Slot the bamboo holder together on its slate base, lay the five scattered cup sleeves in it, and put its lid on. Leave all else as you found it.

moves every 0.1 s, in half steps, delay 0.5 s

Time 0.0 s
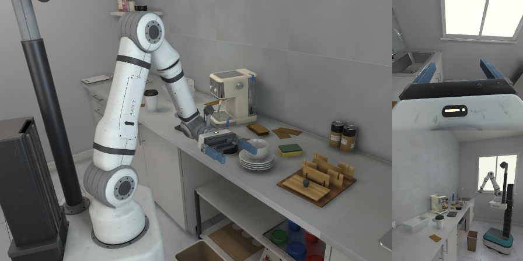C523 R522607453557507418419486443110e461519469

hold
R505502495508500494500
R515504489520500486500
R522506483529500480500
R525506481534500477500
R524508483534502477500
R524508483534502477500
R524508483534502477500
R522506483534504479500
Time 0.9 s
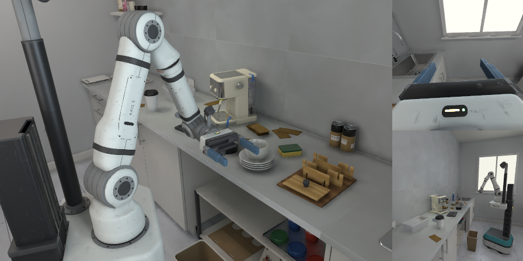C523 R526608451558513420419503442110e461518466

R522506484534504479500
R524506485534506479500
R524508483534506479500
R524508483534506479500
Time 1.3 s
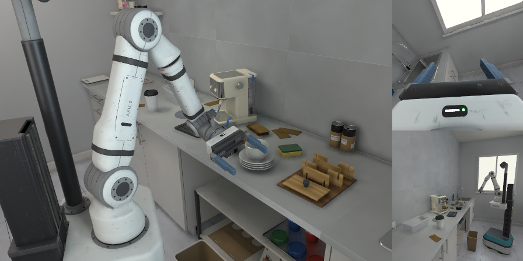C523 R530610447559522423420530447110e459516461

R522508483535506481500
R522506483535508481500
R522506483533510481500
R524506485533510481500
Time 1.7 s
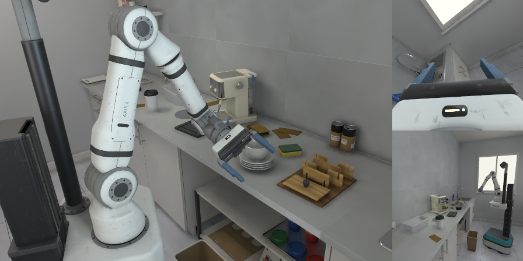C523 R535611444560530426424550459110e458515456

R524506485533510481500
R522506483535510481500
R522506483535510483500
R524506485535512483500
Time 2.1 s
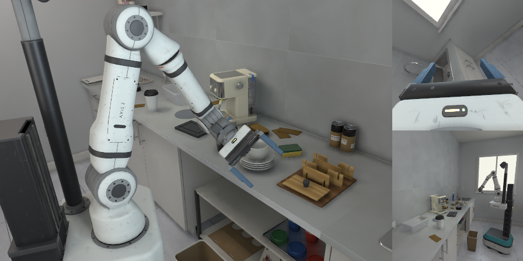C523 R539613441560540431430568478110e457514452

R524506485533514483500
R524506485535514483500
R522506484534514485500
R522504483534514485500
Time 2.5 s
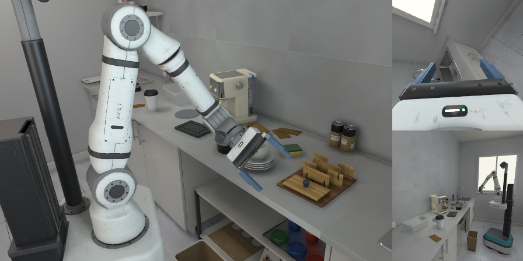C523 R545615437561549438440580504110e456513448

R522506484534514485500
R522506484534516487500
R522506484534516487500
R524506485534516487500
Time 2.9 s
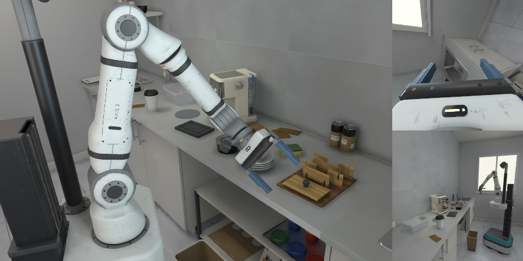C523 R550616434561556444451582530110e455513446

R524506485534518487500
R522506484533518489500
R522506484533518489500
R522506483533518489500
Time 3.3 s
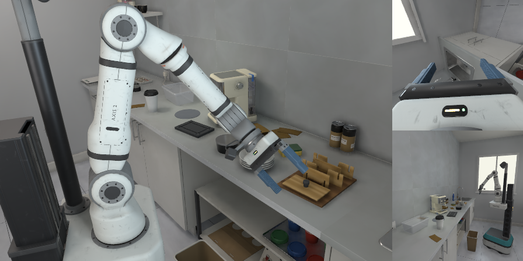C523 R554617431560563450462577551110e455513443

R522506484533520491500
R524504485533520491500
R524504485533520491500
R522504484532520493500
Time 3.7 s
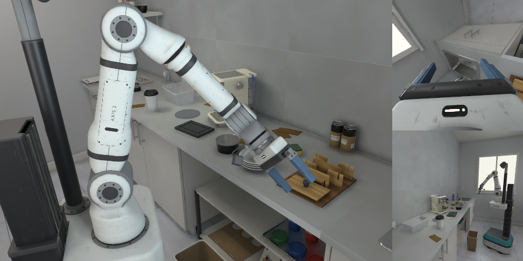C523 R559619427560569459478563575110e457513441

R522506484534520493500
R522506484534522493500
R522506484534522495500
R522504484531522497500
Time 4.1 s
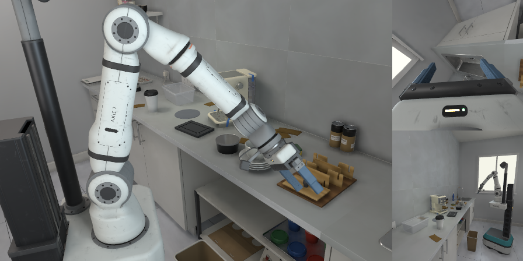C523 R563620425559573466492547588110e459513439

R522504486531522497500
R520506486530520496500
R519504488529520498500
R519504488527520498500
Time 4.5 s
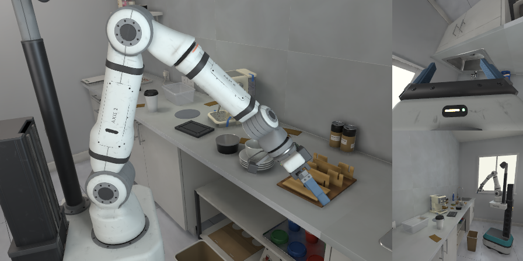C523 R568621421557578475508525597110e462514437

R519504488529520498500
R519506488529520500500
R514502491522516501500
R507502495
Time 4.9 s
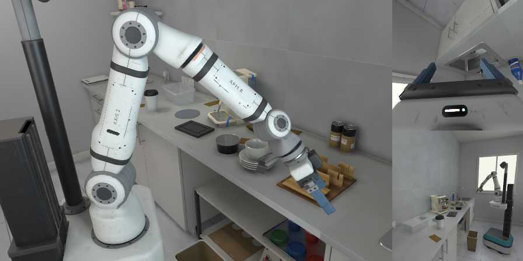C523 R572622419556581484523504597110e466516435

R502498500502502498500
hold
R500500500
B500500503
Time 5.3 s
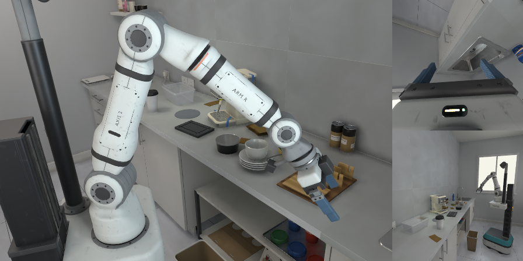C523 R576624416554584491536486592110e470517432

B500500509
B500500520
R500500502 B500500534
B500500548
R499500504 B500501561
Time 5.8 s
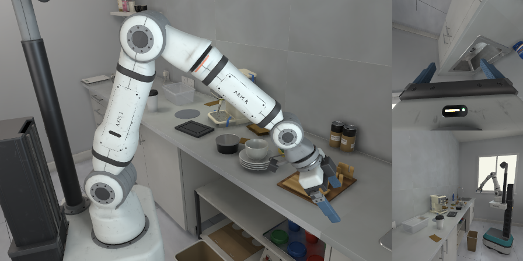C523 R576623416554584492537485592110e470517432

B500501573
B501502585
R500500502 B501503594
R501500504 B501503602
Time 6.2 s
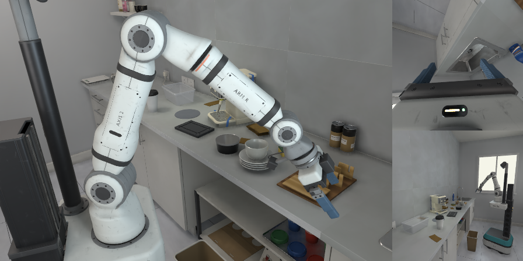C523 R577624426555584495531485594110e470517434

B500504609
B501506614
R499500504500498500500 B501507617
B500508617
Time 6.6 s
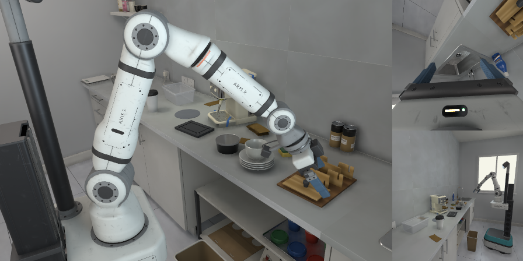C523 R577623448555584503518485597110e470517442

B499510616
B500513611
B499513611
B499514611
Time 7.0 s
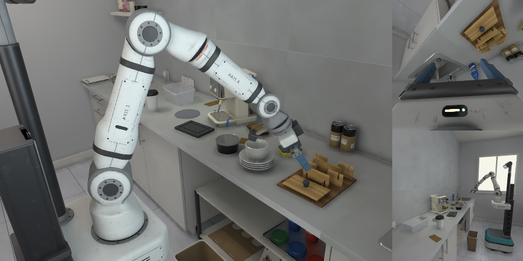C523 R570624484553584516494485599110e468517452

B502518598
B501517589
B501517587
B503521572
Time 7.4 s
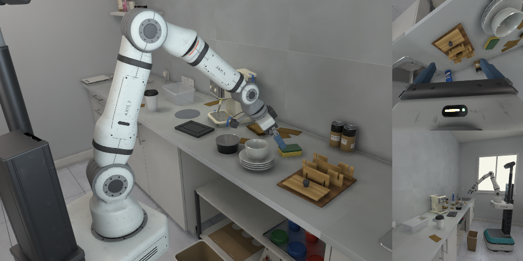C523 R555624518547584528470485594110e463517462

R498502508 B504522560
R502502498 B503520550
B504522535
R500502502500502500500 B505524514
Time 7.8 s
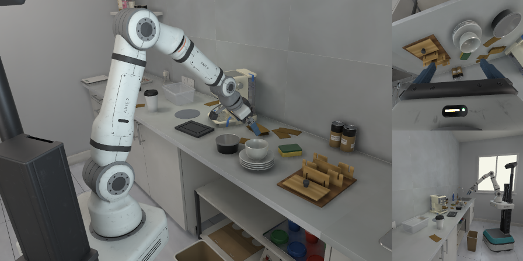C523 R534623544540583538450485585110e457517469

B507523500
R505498495 B515523483
R500500500 B525523459
R503502505 B535521435
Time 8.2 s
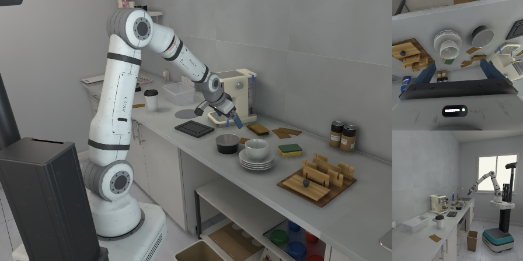C523 R522623555536583542441485580110e453517474

R506502499 B541519415
R503500497 B545517402
R502500498 B545515396
B542513395
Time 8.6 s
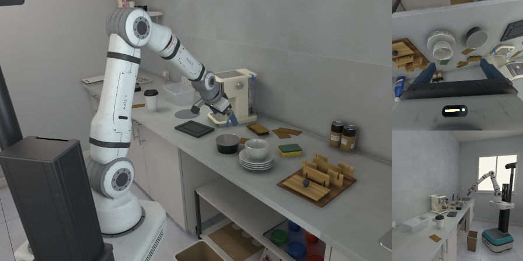C523 R522623562535583542441485579110e454517479

B535511401
B526509417
B514508437
hold
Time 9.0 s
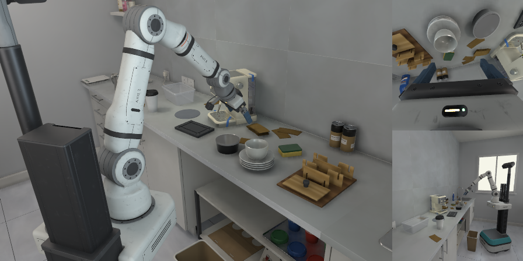C523 R542623565540583538450485586110e464517491

R496498499
R497500503
hold
hold
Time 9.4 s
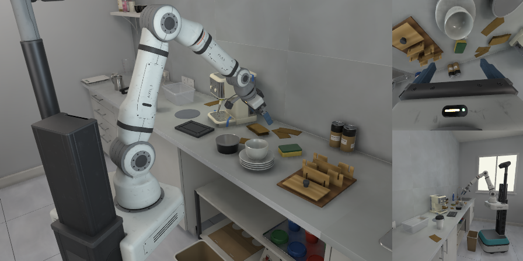C523 R561624555545584531465485593110e472517495

hold
hold
hold
hold
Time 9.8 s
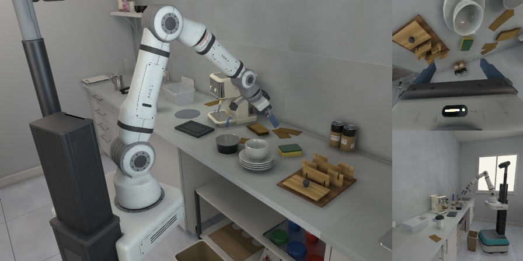C523 R562624553546584530467485593110e472517494

hold
R518512494499514506460 B500500500
R535524492495528511460
R546534488493538513460
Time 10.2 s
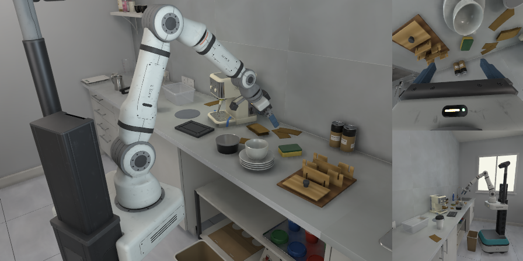C523 R562624553546584530467485593110e473517495

R545532490493538513460
R544530487495538511460
R544528487494538509460
R544530487494538507460
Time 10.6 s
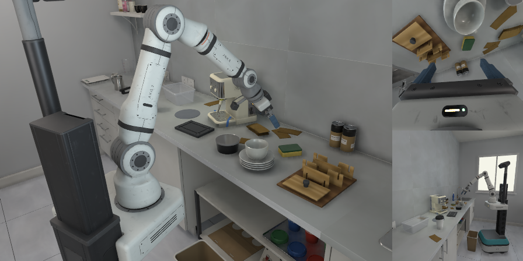C523 R565626552545586525476485596105e476519497

R543528489493538505461
R542528485493540503500
R544526485493540503500
R544524485494538501500
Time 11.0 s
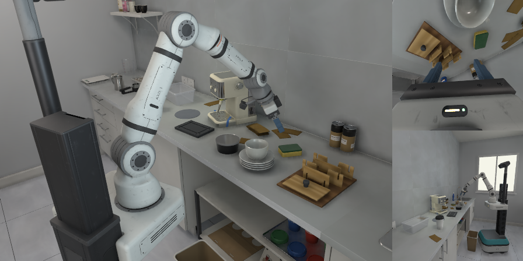C523 R575632550543590509504489599069e485525503

R544522485492538500500
R545524484490538498500
R545526484491538496500
R547528482491538494500
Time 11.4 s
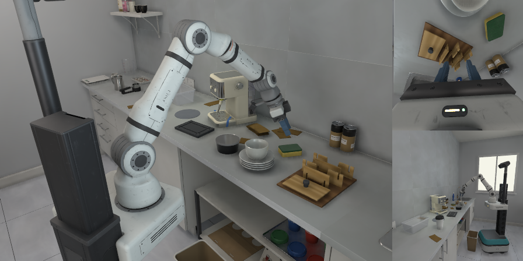C523 R584638547540591493531494595033e494532509

R547530482492538492500
R547534482492538490500
R543534483492534490500
R527522490493522494500
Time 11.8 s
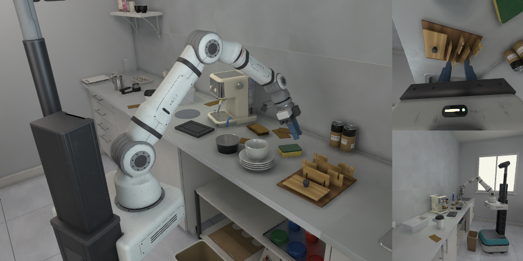C523 R593643544537590476556499583030e503542514

R509506496497508497500
hold
hold
hold
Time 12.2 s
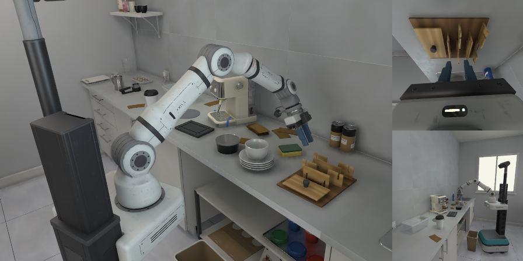C523 R603651540534585460577500564030e512555519

hold
R504524499
R509550496
R513572495
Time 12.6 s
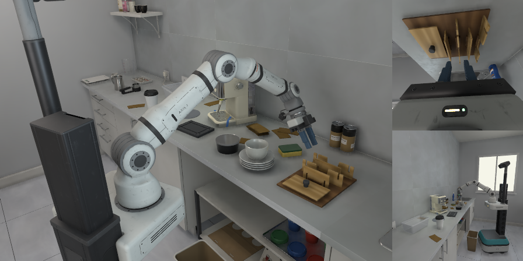C523 R603651540533585459578500563030e513557520

R513572495
R509568496
R507562497
R502554498
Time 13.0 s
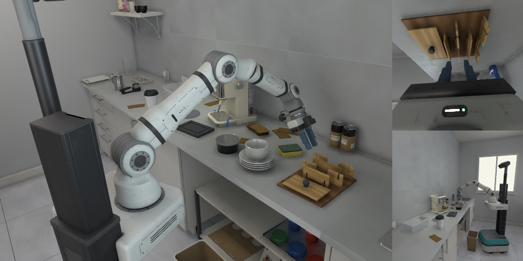C523 R604656540533585459578500563030e515560520

R502546498
R500530500
hold
hold
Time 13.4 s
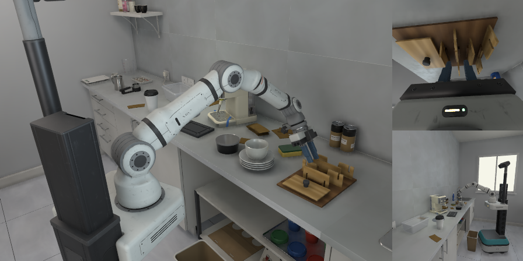C523 R606671539533585459578500563030e519568522

R498498500500500502470
hold
R500500498500500500500
hold
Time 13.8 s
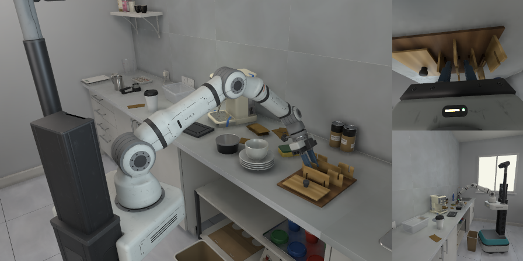C523 R606676539533585459578500563030e521572523

hold
hold
hold
hold
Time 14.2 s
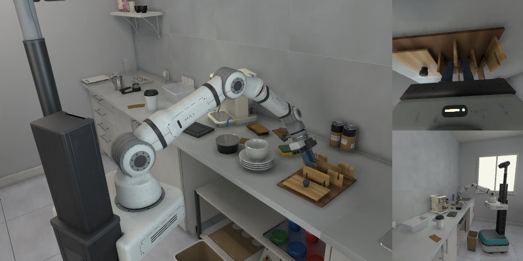C523 R606676539533585459578500563012e521572523

R500468500
R498434500
R496402501502498500500
R491396504502494502500
R474418517503484507500
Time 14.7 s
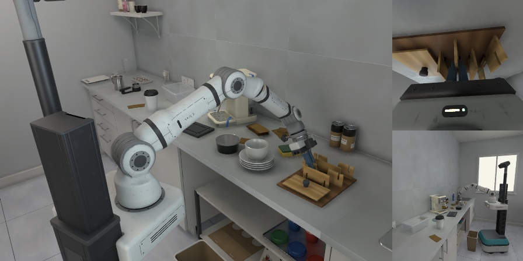C523 R606676538533585459578500563004e521572523

R453448528504472511500
R442470538506464512500
R442476540508462512500
R442480538508462512500
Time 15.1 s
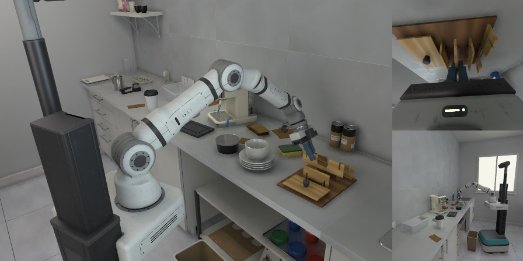C523 R605657539534586461576500565004e517562520

R443480536508462510500
R440480538506462508500
R440478538507462506500
R442478538507462506500
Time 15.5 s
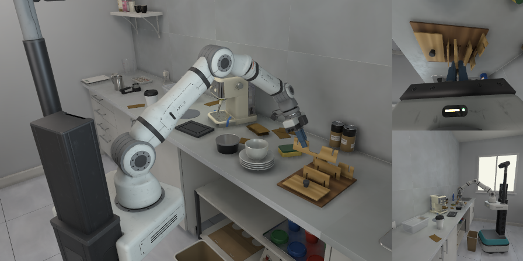C523 R595652546535589471560502580004e508550518

R443480536507460504500
R442480538506460501500
R442478538506462501500
R442478538506462499500
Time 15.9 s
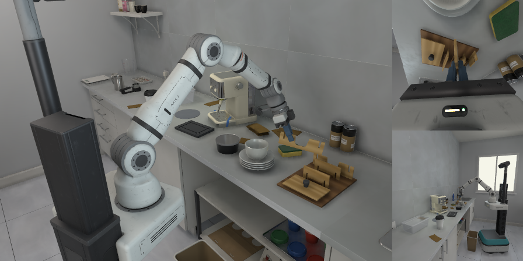C523 R583647554535592485536501593004e500540516

R443478536507460497500
R440478538507460497500
R440478538507462495500
R442480538505462495500
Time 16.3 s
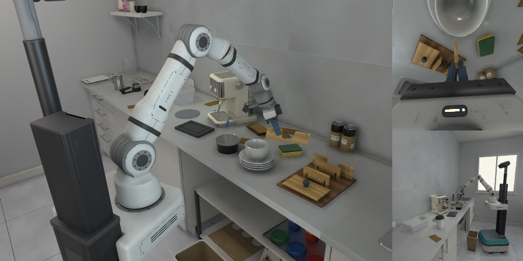C523 R570642562536593501506496600004e491533514

R442482540505460495500
R443486544503460495500
R442492546501460494500
R444496549501462496500
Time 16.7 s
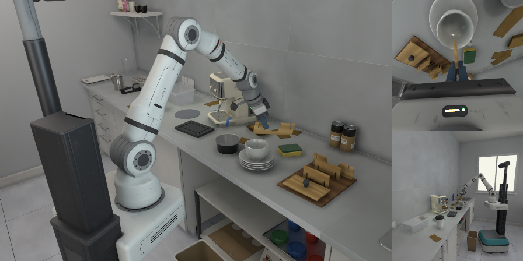C523 R558638570536592516478492597004e483527511

R443500551501462496500
R445504551499460496500
R445508553497460495500
R446510555497460497500
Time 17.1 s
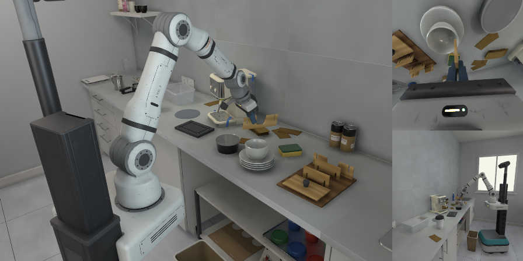C523 R546636579534590527451492587004e477523510

R446514555497460497500
R448516556498460498500
R448518558498460498500
R449520560497460497500
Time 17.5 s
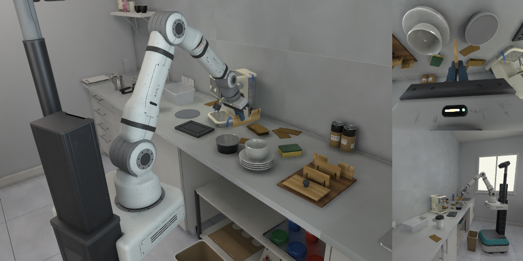C523 R535637590528590535429495570004e474523513

R449522560496460499500
R449524560498460500500
R451526561498460500500
R451528561498460500500
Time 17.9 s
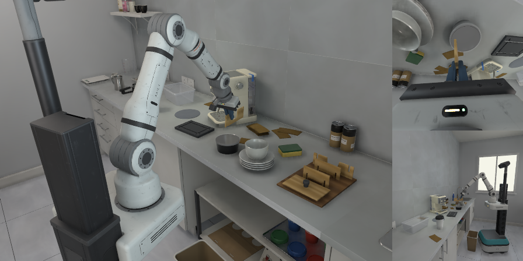C523 R525640601518590539412497548004e473526518

R453530561500460502500
R453532561500460502500
R455532564502460502500
R453532563502460500500
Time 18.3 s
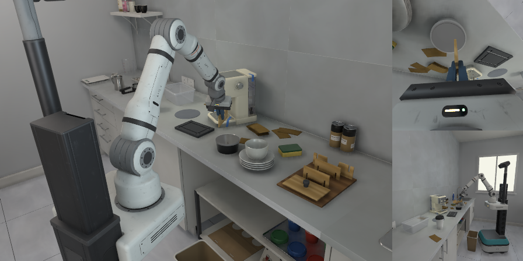C523 R515646614507591541402499521004e473531527

R455532562504460501500
R453530561504460501500
R455532564505460503500
R453532563508462502500
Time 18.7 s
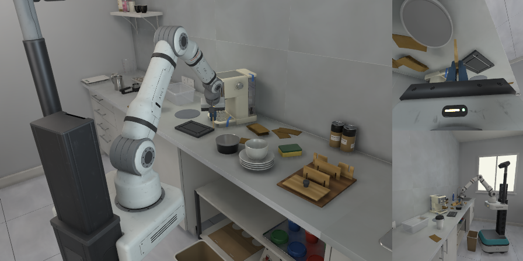C523 R505653627494591541400497493004e474539536

R453532561510462502500
R453530561510462502500
R455530562510462502500
R456530560512464503500
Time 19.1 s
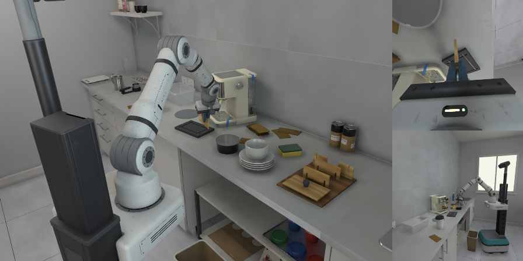C523 R496659639481590540406496465004e475549546

R461526555512466503500
R474516533508478502500
R491506512504492501500
hold
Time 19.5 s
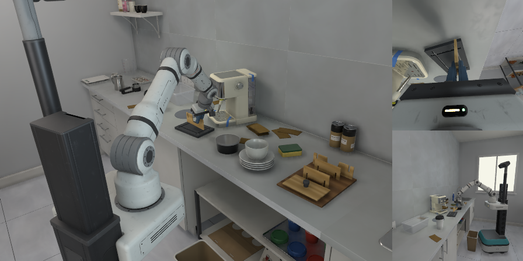C523 R486666652470587539419498441004e475561555

hold
R500500500
hold
R500506500500500502500
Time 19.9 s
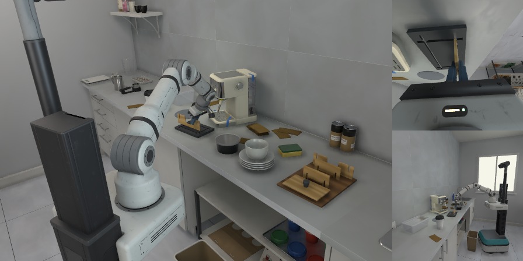C523 R482669658463585538428500431004e475570560

R500520502501502504500
R501526504501502504500
R502522502
R500514500
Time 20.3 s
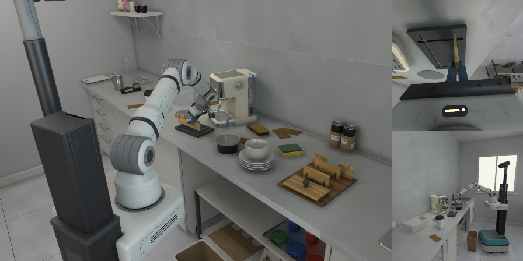C523 R482669658463585539427500431004e475570560

R500510500
R500508500
hold
R500504498498500500500
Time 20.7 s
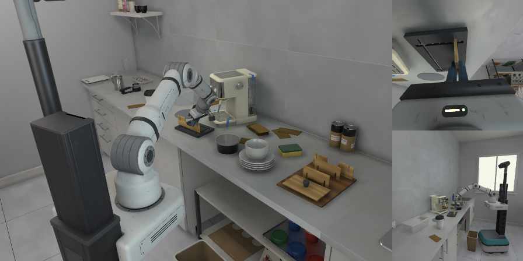C523 R482673658462584539427499432004e476574561

R500504498497500497500
R500506498497500495500
R498506500
R498504498
